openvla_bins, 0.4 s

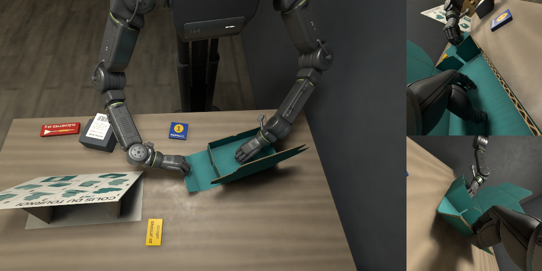R -73 137 791, 42 61 68, 91 -29 -30, 0, tips 13 32 104, 17 43 106, 4 44 104, -10 43 103, -24 41 92. L 181 73 874, -4 43 90, 88 -42 24, 56, tips 12 -7 105, 17 -71 106, 3 -80 105, -11 -80 103, -23 -81 89. Base. Camera 829, 4 -43 -90

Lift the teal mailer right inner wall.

153 111 112 120 77 150 0 128 128 128 128 129 129 128 128 129 128 128 128 129 126 127 128 128 128 128 128 128 217 128 128 128 128 128 128 128 128 128 128 128 128 128 128 128 128 128 128
